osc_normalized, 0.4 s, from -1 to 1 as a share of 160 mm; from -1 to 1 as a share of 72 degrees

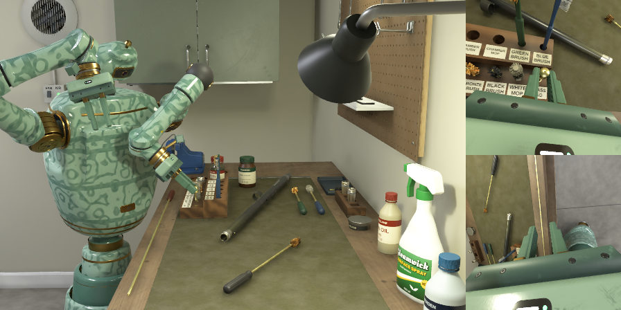R 427 -246 1222, 37 0 -93, -61 -76 -24, 24. L 441 45 991, 57 45 -69, 63 -78 1, 15. Base. Camera 1545 -929 1397, -68 71 -20, 72 69 -1

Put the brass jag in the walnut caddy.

[0.000, 0.000, 0.000, 0.000, 0.000, 0.000, 0.57, 0.001, 0.005, -0.032, 0.004, 0.000, -0.002, 1.00, 0.000, 0.000, 0.000]
